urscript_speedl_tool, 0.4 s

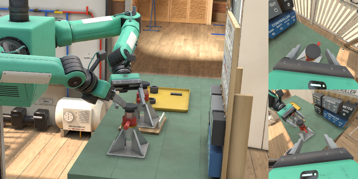R -56 424 1332, 52 58 63, 77 0 -64, 78. L 1 507 1554, 23 65 -73, -95 0 -30, 90. Camera 1559, 1 28 96, 100 -3 0

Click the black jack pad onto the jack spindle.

speedl(in_tool([0.000, 0.000, 0.000, 0.00, 0.00, 0.00]), a=5) # right
rq_move(74) # right
speedl(in_tool([-0.006, 0.000, -0.187, 0.00, 0.00, 0.00]), a=5) # left
rq_move(46) # left
